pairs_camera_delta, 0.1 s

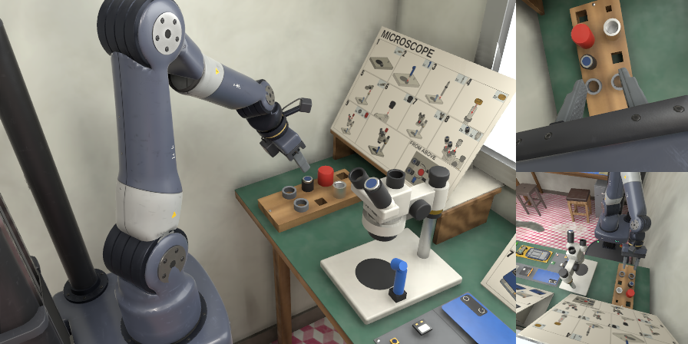R 94 -26 1103, 46 55 70, 51 48 -71, 46. Base. Camera 766, -6 -82 -57

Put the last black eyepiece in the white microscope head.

position x=+5 y=+13 z=+44 rotation rx=-2.3 ry=-5.2 rz=-2.2 | base forward=+0 left=+0 turn_left=+0.0
